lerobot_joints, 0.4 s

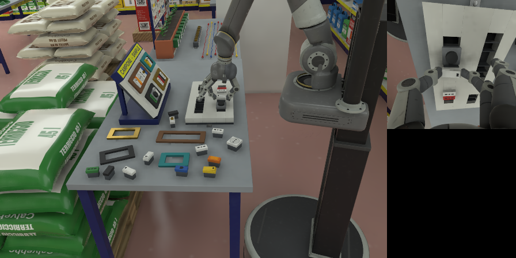R joints -3 18 -15 137 -1 21 -35, 446 -89 74, 12 -8 -99, 96 26 10, 38, tips 0 -32 176, 30 97 176, 0 30 178, -30 96 176. Torso joints 821. Base. Camera 57 1186 773, 33 -77 -55, -94 -35 -7
{"j1.pos": -3.2, "j2.pos": 17.8, "j3.pos": -14.8, "j4.pos": 137.1, "j5.pos": -1.1, "j6.pos": 20.8, "j7.pos": -34.7, "grip.pos": 25, "thumb_x.pos": 0.0, "thumb_y.pos": -32.0, "thumb_z.pos": 175.6, "index_x.pos": 30.3, "index_y.pos": 97.3, "index_z.pos": 175.6, "middle_x.pos": 0.0, "middle_y.pos": 29.8, "middle_z.pos": 177.9, "ring_x.pos": -30.3, "ring_y.pos": 95.6, "ring_z.pos": 175.7, "t1.pos": 821.1, "forward.pos": 0.0, "left.pos": 0.0, "turn_left.pos": 0.0}

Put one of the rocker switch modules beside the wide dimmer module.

{"j1.pos": 3.1, "j2.pos": 19.8, "j3.pos": -10.4, "j4.pos": 134.0, "j5.pos": 1.6, "j6.pos": 26.2, "j7.pos": -41.8, "grip.pos": 16, "thumb_x.pos": 0.0, "thumb_y.pos": -15.7, "thumb_z.pos": 170.9, "index_x.pos": 30.3, "index_y.pos": 96.9, "index_z.pos": 175.8, "middle_x.pos": 0.0, "middle_y.pos": 6.4, "middle_z.pos": 170.1, "ring_x.pos": -30.3, "ring_y.pos": 95.3, "ring_z.pos": 175.9, "t1.pos": 821.2, "forward.pos": 0.0, "left.pos": 0.0, "turn_left.pos": 0.0}
